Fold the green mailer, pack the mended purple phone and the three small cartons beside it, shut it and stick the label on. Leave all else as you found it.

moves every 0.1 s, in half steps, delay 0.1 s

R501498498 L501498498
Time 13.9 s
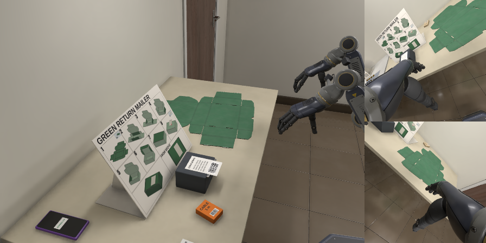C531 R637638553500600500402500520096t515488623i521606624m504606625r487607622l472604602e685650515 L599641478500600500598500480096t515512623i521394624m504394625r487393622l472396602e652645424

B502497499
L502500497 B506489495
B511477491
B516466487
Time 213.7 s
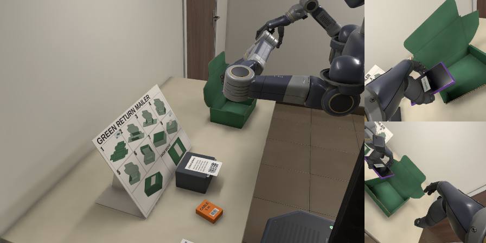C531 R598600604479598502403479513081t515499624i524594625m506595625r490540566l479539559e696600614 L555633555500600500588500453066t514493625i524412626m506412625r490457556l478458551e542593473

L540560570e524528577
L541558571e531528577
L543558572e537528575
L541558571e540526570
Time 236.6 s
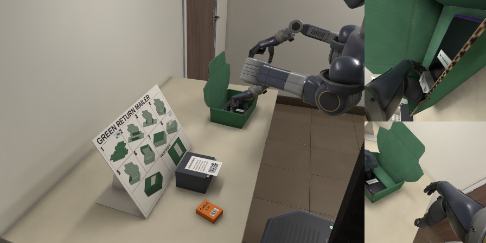C531 R598630629479598503403479513080t515499624i524594625m506594625r490540566l478539560e707605607 L557675558473581448589500454054t515491625i524422625m507422625r490457556l478458551e563598509

Lt500502500i500496500m500496500
Lt500503500i500495500m500496500
Li500495500m500495500r500502504l501502503
Lt500501500r500501504l501503504
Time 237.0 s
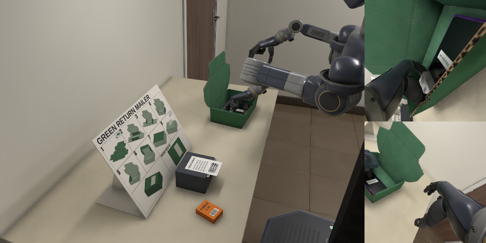C531 R598631629479598503403479513080t515499624i524594625m506594625r490540566l478539560e707605607 L556675558473581448589500454062t515494625i524416625m507417625r490458557l478458551e563598509

Lr500502507l500501504
Lt500499500l500501502
Lr500500504l500500502
Lt500499499r500500502
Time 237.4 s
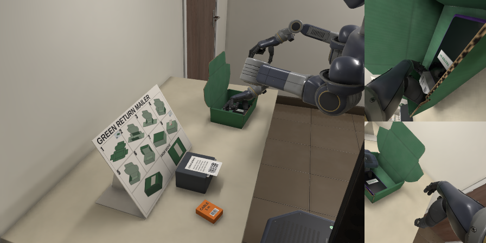C531 R598630629479598503403479513080t515499624i524594625m506594625r490540566l478539560e707605607 L556675558473581448589500454063t515493625i524415625m507415625r490460563l478460555e563598509

Lr500500502l500500502
Lr500500502
Ll501500502
Lr500500501
L500498496
Ll500501501
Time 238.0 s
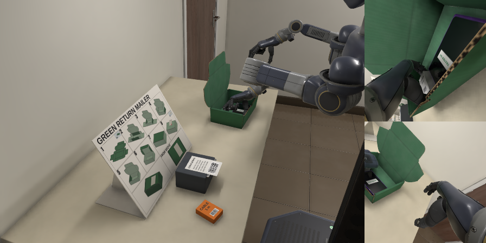C531 R598630629479598503403479513080t515499624i524594625m506594625r490540566l478539560e707605607 L556675558473581448589500454062t515492624i524415625m507415625r490460566l479460559e563598509

Lt500501501
hold
Lt499501501
L501474498t500499500
L501430498e496456495
L498406485i500499500m500499500e487438483
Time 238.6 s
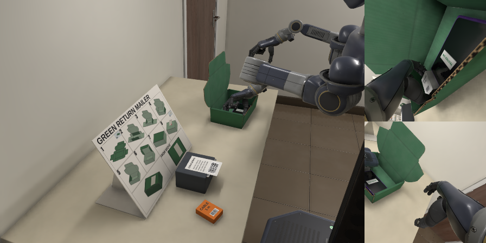C531 R598631629479598503403479513080t515499624i524594625m506594625r490540566l478539560e707605607 L556670558473581448589500454063t515492625i524415625m507415625r490460566l478461559e562597508

L490408462e473438463
L482430436500502500500t500502500i500498500m500498500e461448444
L475458413500504500500e454458428
L473482400498504499500t500503500i500498500m500498500e453468419
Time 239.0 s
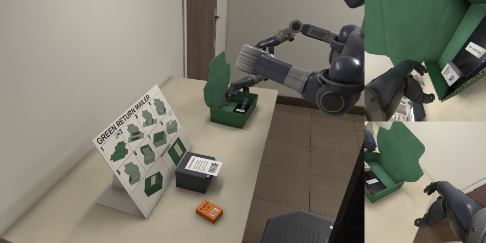C531 R598631629479598503403479513080t515499624i524594625m506594625r490540566l478539560e707605607 L553653546472581449588500452065t515493625i524413625m507413625r490460566l478461559e554581496

L474496396498506499500e458474414
L472500395t500502500i500498500m500498500e464476411
L471500397500504500500e473478409
L473502398500506500500t500502500i500498500m499498500e479476406
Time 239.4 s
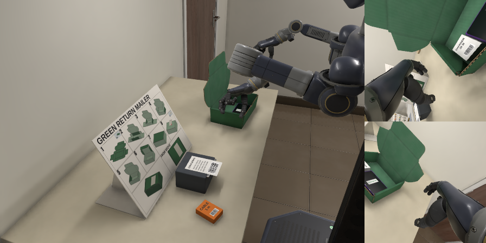C531 R598631629479598503403479513080t515499624i524594625m506594625r490540566l478539560e707605607 L546652523470581450586500449069t515495625i524411625m507411625r490460566l478461559e545576476

L474502396498506499500e487476404
L472500395498504499500t500502500i500498500m500498500e496474397
L472502395500504500500t500502500e499490385
L478502419500504500500e498516398
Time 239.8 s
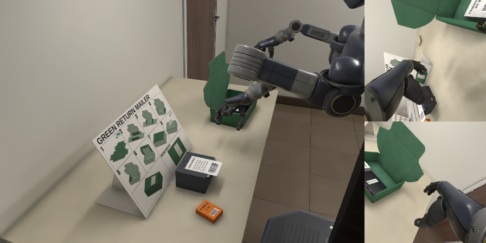C531 R598631629479598503403479513080t515499624i524594625m506594625r490540566l478539560e707605607 L540652503468581451584499446072t515497625i524409626m506409625r490460566l478461559e544571459

L490500462e494536440
Le491544476
L499500490499500502500t500501500i500498500m500498500e492536474
L487500451499502502500e510518432
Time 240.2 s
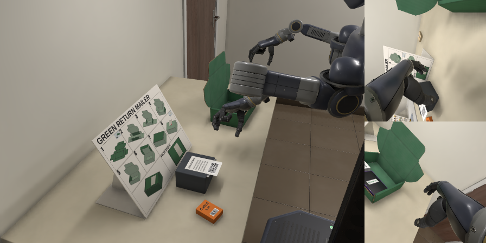C531 R598631629479598503403479513080t515499624i524594625m506594625r490540566l478539560e707605607 L538653495468581451583500444074t515498625i524408626m507409625r490460566l478461559e542579442

L478500412500504500500t500502500i500498500m500498500e532518372
L473500393500506500500e556528347
L472502390500506500500t500502500i500498500m500498500e579516352
L472502395500506500500e602510360
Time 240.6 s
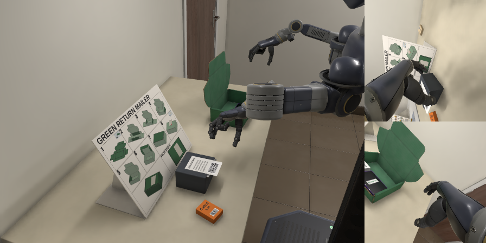C531 R598630629479598503403479513080t515499624i524594625m506594625r490540566l478539560e707605607 L532653474466581452581499441079t515500625i524406626m507406625r490460566l478461559e554583411

L473500398500506500500t500502500i500498500m500498500
L473500398502504501500
L472500395502504501500t500502500i500498500m500498500e629466428
L473502393500506500500e629474444
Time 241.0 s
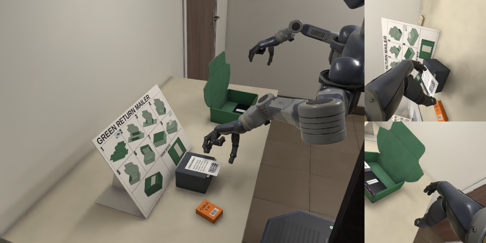C531 R598630629479598503403479513080t515499624i524594625m506594625r490540566l478539560e707605607 L525653452464581454578500438083t515502625i524404626m507404625r490460566l478461559e581579389

L472502395500506500500t500502500i500498500m500497500e623496454
L474502396500506500500e611516466
L478500415e578508482
L489498456502502501500
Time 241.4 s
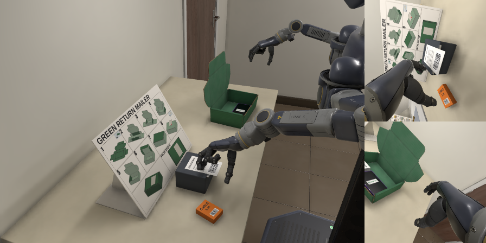C531 R598630629479598503403479513080t515499624i524594625m506594625r490540566l478539560e706605607 L519654432462581455576499435087t515504624i524402626m507402625r490460566l478461559e600579382

hold
hold
L502500501
hold
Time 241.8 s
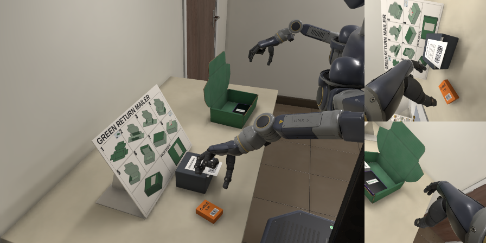C531 R597630629479598503403479513080t515499624i524594625m506594625r490540566l478539560e706605607 L518654429462581456575500434087t515504624i524402626m507402625r490460566l478461559e605579381

hold
hold
hold
Lt500501500i500499500
L503500499
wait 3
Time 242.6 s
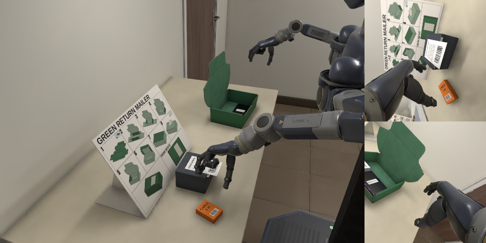C531 R597630629479598503403479513080t515499624i524594625m506594625r490540566l478539560e706605607 L518654429462581456575500434089t515505624i524401626m507402625r490460566l478461559e605579381

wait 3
B498504500
B493515500
B488528500
B485533500
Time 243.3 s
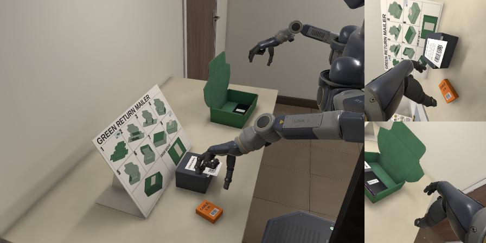C531 R597631626479598502403479513080t515499624i524594625m506594625r490540566l478539560e706605600 L518653426462581455575499434089t515505624i524401626m507402625r490460566l478461559e605579374

B487528500
B493515500
hold
hold
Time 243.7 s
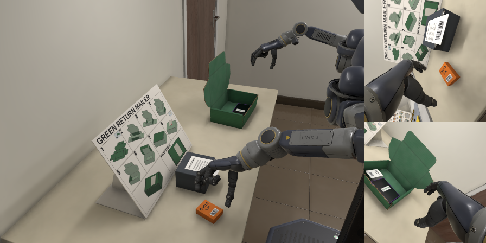C531 R597629611479598504403479512080t515499624i524594625m506594625r490540566l478539560e706605592 L517655411462582457575500434089t515505624i524401626m507402625r490460566l478461559e604579366

hold
hold
hold
hold
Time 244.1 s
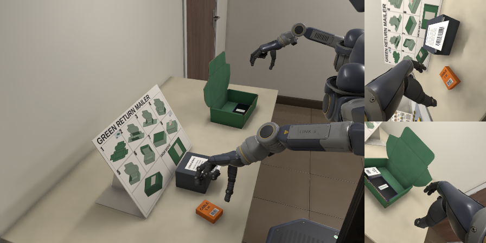C531 R597631615479598502403479513080t515499624i524594625m506594625r490540566l478539560e706605592 L518654416462581455575499434089t515505624i524401626m507402625r490460566l478461559e604579367

hold
hold
L499534509500498500500i500501500
L496570511500494500500
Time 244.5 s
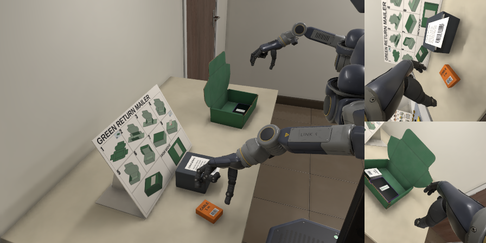C531 R597630614479598503403479513080t515499624i524594625m506594625r490540566l478539560e706605592 L517655415462581455576500434089t515505624i524401626m507402625r490460566l478461559e603583365

L496576507
L499562502
L502548501499498502500t500499500
L504536500
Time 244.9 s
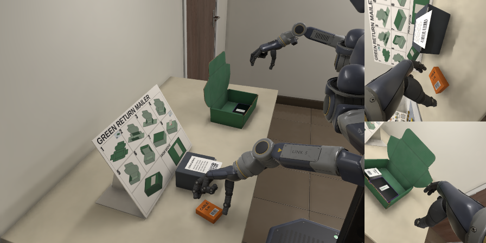C531 R596630614479598503403479513080t515499624i524594625m506594625r490540566l478539560e706605592 L516670416463581455577500436088t515505624i524402626m507402625r490460566l478461559e600601365

L504530500
L501526498e497514501
L501514498e497506501
hold
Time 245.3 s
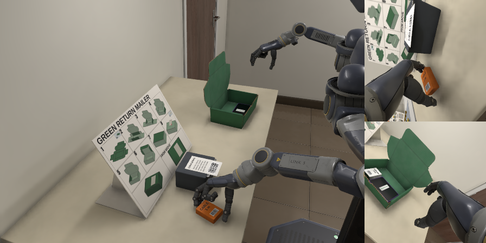C531 R597630614479598503403479513080t515499624i524594625m506594625r490540566l478539560e706605592 L517676416463581454578500437087t515504624i523402626m507402625r490460566l478461559e600605365

L501502498
Lt500496500i501504500m500504500
Lt500489500i501512500m500512500
Lt500489500m500512500
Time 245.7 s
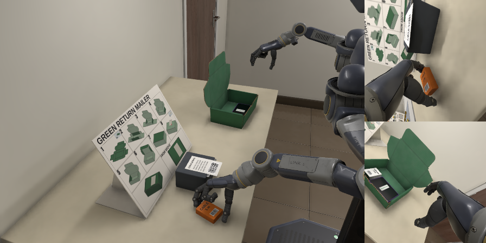C531 R597630614479598503403479513080t515499624i524594625m506594625r490540566l478539560e706605592 L517676416462581454578500437084t515502625i523403625m507404625r490460566l478461559e601606365

Lt500490500i501513500m500512500
Lt500495500i501511500m500501500
Lt500491500i501504500m500504499r500500499l501499499
Lt501479499i500507501m499510499r500500497l501499498
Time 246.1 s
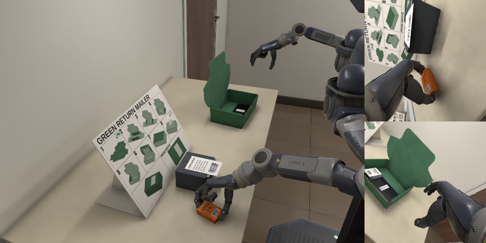C531 R597630614479598503403479513080t515499624i524594625m506594625r490540566l478539560e706605592 L516676417462581454578501437067t515494625i523413625m507412625r490460566l478461559e601606365

Lt502470496i500511500m499515497l501500497
Li500512500r500500497l501500497
Lt501471495i500515499m500517497r500500497
L502496497t501472496m500518497r500500497l500500498
